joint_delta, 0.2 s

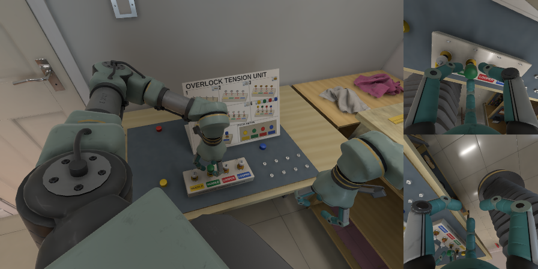R joints 89 12 -103 96 -120 91 51, 464 1 138, 0 0 -100, -99 -12 0, 36, tips 0 -26 132, 23 13 133, -23 13 133. L joints 73 66 -95 126 -136 93 55, 361 316 93, 0 0 -100, 94 35 0, 34, tips 0 25 147, 21 -13 147, -21 -13 147. Torso joints 389. Base. Head 47 46. Camera 81 61 664, 47 50 -73, 73 -68 0

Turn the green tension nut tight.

Rt500500500i500499500m500500500 L449501563499482531813501t500501500i500500500m499500500 B500500500
